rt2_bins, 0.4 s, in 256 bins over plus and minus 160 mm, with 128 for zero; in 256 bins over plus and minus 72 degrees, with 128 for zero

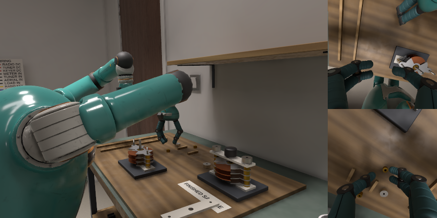R 522 108 67, -1 0 -100, -57 82 1, 29, tips 0 -24 146, 12 23 147, -12 23 147. L 367 166 169, 1 -2 -100, 20 -98 2, 37, tips 0 28 130, 12 -26 131, -12 -26 131. Base. Camera 40 -736 346, 47 87 -15, 87 -48 -4

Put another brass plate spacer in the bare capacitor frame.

0 129 132 126 128 128 128 195 128 128 128 128 128 128 128 128 128 133 182 115 130 129 68 180 128 128 128 128 128 128 128 128 128 128 128 128
